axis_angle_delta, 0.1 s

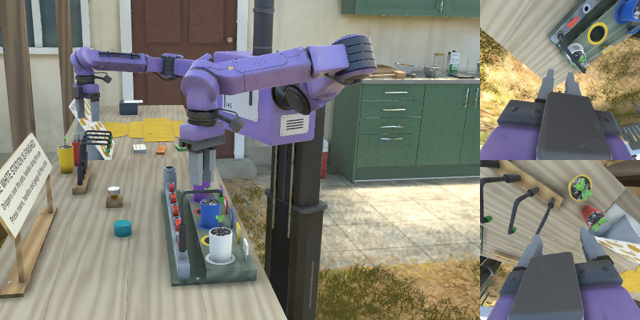R 424 -568 215, -1 1 -100, 31 -95 -1, 76. L 474 376 259, 0 0 -100, -96 -27 0, 26. Base. Camera 1025 1349 626, -53 -80 -28, -84 55 2

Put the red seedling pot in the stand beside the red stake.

right position: 0.5 -7.6 -1.5; rotation: -0.82 -0.56 -0.03 0.7
left position: 0.0 0.0 0.0; rotation: 0.44 -0.90 -0.05 0.1
